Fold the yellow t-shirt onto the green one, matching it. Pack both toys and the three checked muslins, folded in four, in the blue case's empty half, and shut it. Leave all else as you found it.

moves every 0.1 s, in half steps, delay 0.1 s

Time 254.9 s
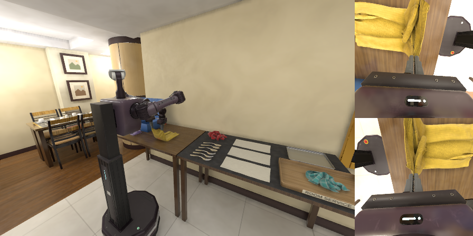C515 R453624589492599514555493583002e498531522 L423624610515599498444506417002e343533624

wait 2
L498498498
hold
B502500500
B509500500
B517500500
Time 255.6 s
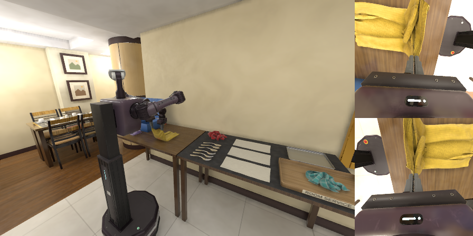C515 R453624589492599514555492583002e499531523 L423624610515599498445507417002e344533625

R502502502498500502500 B526499500
B533499500
B538499500
B542500499
B544500500
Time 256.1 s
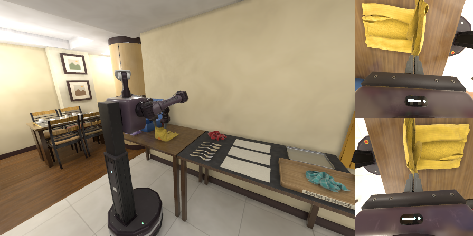C515 R463625604492599513555494583002e510531539 L433624625515599498444506417002e355533641

B544499500
B542499500
B539499500
B535499500
B528499499
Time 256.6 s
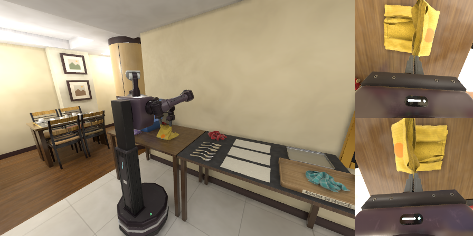C515 R476624623492599513555494583002e523531557 L447624644515599498445507417002e367533659

B521500499
B513500500
hold
hold
hold
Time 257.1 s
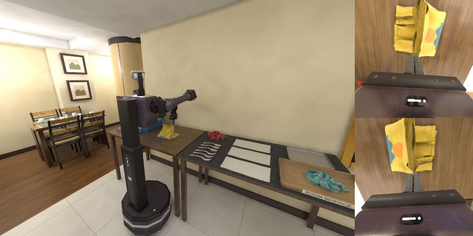C515 R481624629492599513555494583002e526531562 L451624651515599498444507417002e371533665

hold
hold
hold
hold
hold
